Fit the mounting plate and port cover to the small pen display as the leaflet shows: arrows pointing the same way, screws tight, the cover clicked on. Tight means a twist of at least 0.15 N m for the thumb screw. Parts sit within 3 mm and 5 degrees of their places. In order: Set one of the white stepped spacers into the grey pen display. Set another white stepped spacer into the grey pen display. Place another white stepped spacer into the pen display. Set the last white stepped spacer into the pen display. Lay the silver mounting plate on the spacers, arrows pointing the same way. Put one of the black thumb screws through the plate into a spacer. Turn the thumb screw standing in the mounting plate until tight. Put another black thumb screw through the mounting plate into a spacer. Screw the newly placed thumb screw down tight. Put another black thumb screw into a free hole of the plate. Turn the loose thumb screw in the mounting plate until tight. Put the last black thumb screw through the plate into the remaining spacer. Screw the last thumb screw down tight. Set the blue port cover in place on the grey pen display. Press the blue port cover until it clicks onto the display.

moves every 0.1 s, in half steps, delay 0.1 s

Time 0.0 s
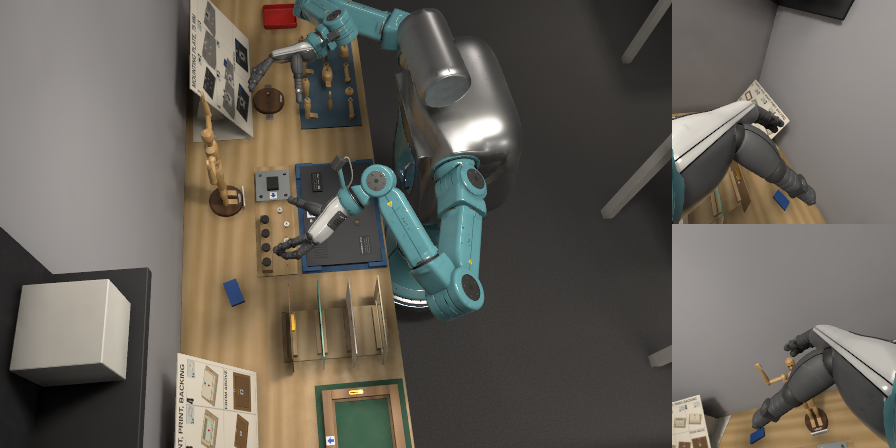C563 R471781477473543414404494527096t515488623i521606624m504606625e491801571 L479785391416549524521489597096t515512623i521394624m504394625e566787353

hold
R500496500 L500496500e506492500
R503484500e498506485 L502484501e516470503
R504470501e500506476 L504470501e524446506
R504458501e506496476 L504458501e527432508
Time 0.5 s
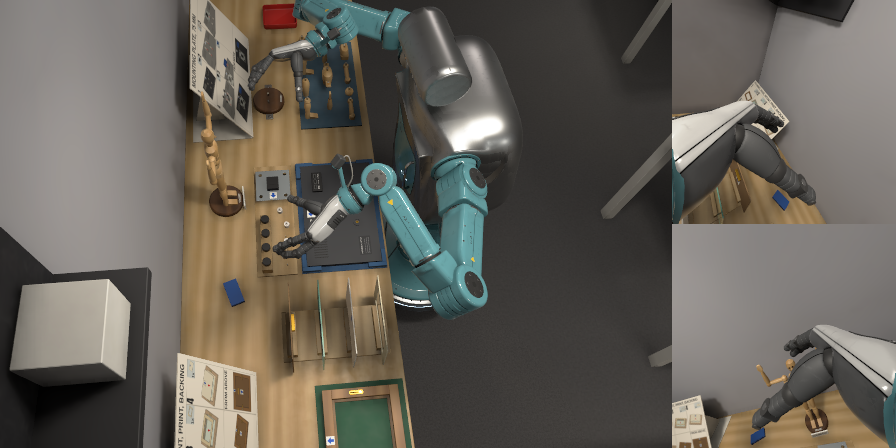C563 R471778477473543414404494527096t515488623i521606624m504606625e491802568 L479782391416549524521489597096t515512623i521394624m504394625e569782353

R503448500e509482478 L503448500e528424511
R500442500e507476474 L503440500e526420512
R498448499e507474480 L500446500500500500500e522428511
R500456500e509474487 L500456500e518438510
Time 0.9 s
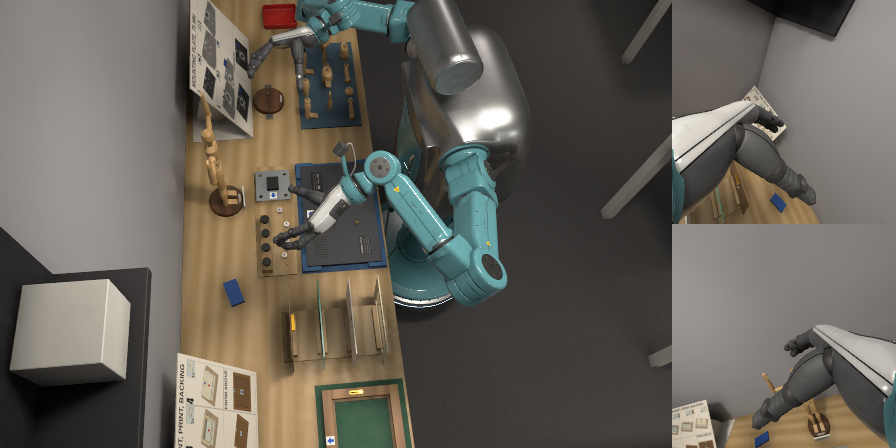C563 R471767477473543414404494527096t515488623i521606624m504606625e492797564 L480770391416549524521489597096t515512623i521394624m504394625e574766356

R500462500e511478491 L500462500e515446508
R500460500499500502500e511476491 L500460500e515442508
R500460500e511474488 L500460500e513440509
R500458500e509474487 L500458500e513442509
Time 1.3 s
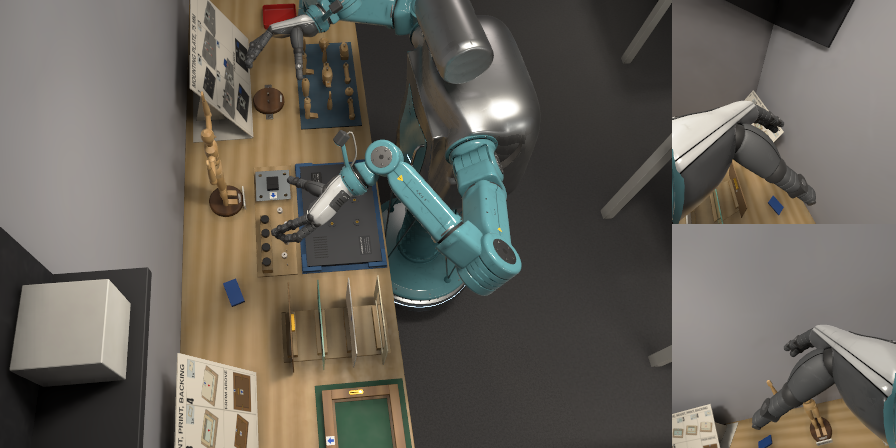C563 R471758477473542413404494527096t515488623i521606624m504606625e494792562 L480762391416549524521489597096t515512623i521394624m504394625e577754357

R498460499e509474487 L498460499e512442508
R498460499e509474487 L498460499e513440509
R497460500e509474487 L500460500e512440511
R499462502e509476484 L499462502e511442509
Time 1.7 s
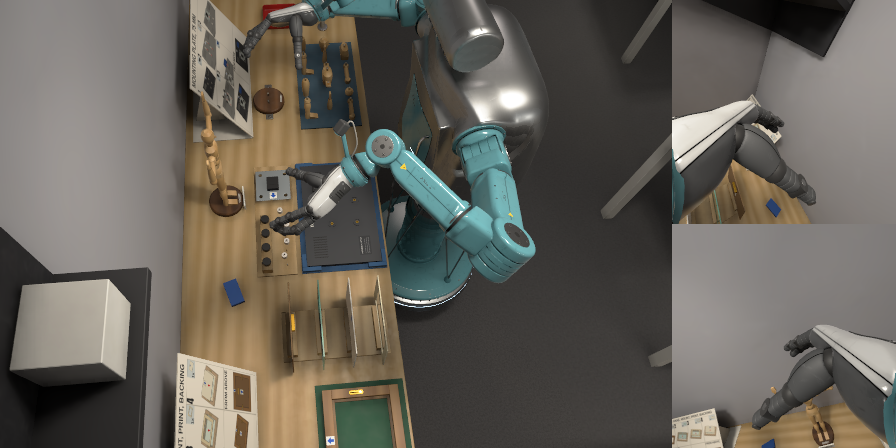C563 R471749477473542413404494527096t515488623i521606624m504606625e496786559 L480753391416549524521489597096t515512623i521394624m504394625e580741359

R497464500e509480481 L497464500e511440512
R498470499e510486480 L498470499e512442511
R498482499e510496480 L498480499e509450508
R498492499500500500500e507504483 Le505470507
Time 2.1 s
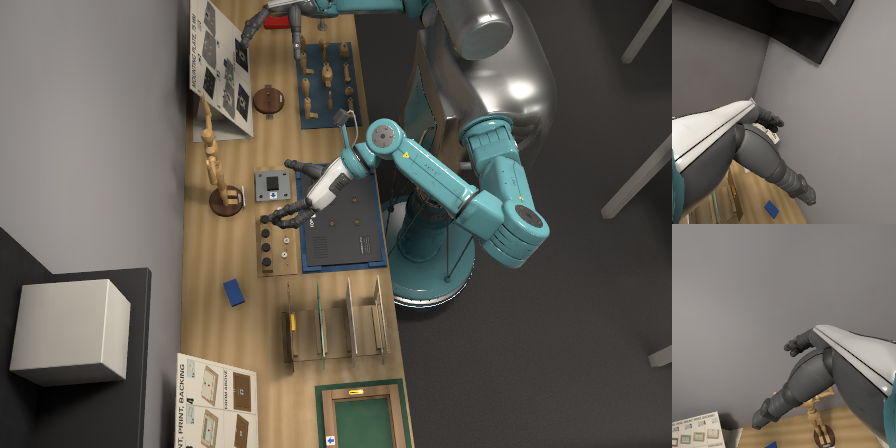C563 R471743477473542413404494527096t515488623i521606624m504606625e498783555 L479747391416549524521489597096t515512623i521394624m504394625e582730361

R498500499e502506489
Re500502494
hold
hold
